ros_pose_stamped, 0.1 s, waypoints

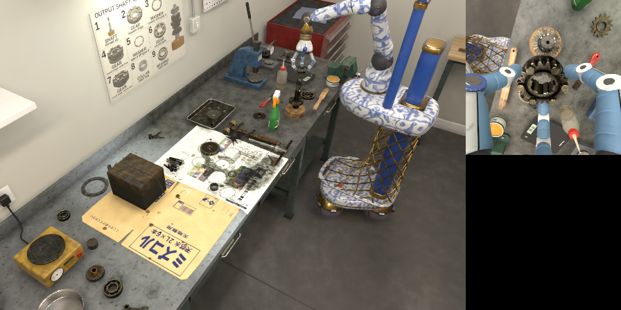R 403 274 263, -11 22 -97, 99 -7 -13, 60, tips 0 -39 146, 32 19 146, -32 19 146. Base. Camera -318 2015 1248, 42 -63 -66, -83 -56 1
pose: {position: {x: 0.4027, y: 0.2742, z: 0.2634}, orientation: {x: -0.731, y: -0.671, z: -0.036, w: 0.120}}
gripper: {position: 0.0600}
thumb: {thumb_x: 0.0000, thumb_y: -0.0388, thumb_z: 0.1458}
index: {index_x: 0.0323, index_y: 0.0193, index_z: 0.1456}
middle: {middle_x: -0.0324, middle_y: 0.0192, middle_z: 0.1457}
base: {forward: 0.0000, left: 0.0000, turn_left: 0.000}

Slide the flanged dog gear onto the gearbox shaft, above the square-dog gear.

pose: {position: {x: 0.3941, y: 0.3046, z: 0.2684}, orientation: {x: -0.732, y: -0.669, z: -0.036, w: 0.121}}
gripper: {position: 0.0453}
thumb: {thumb_x: 0.0000, thumb_y: -0.0195, thumb_z: 0.1398}
index: {index_x: 0.0096, index_y: 0.0057, index_z: 0.1366}
middle: {middle_x: -0.0095, middle_y: 0.0049, middle_z: 0.1365}
base: {forward: 0.0000, left: -0.0003, turn_left: 0.000}
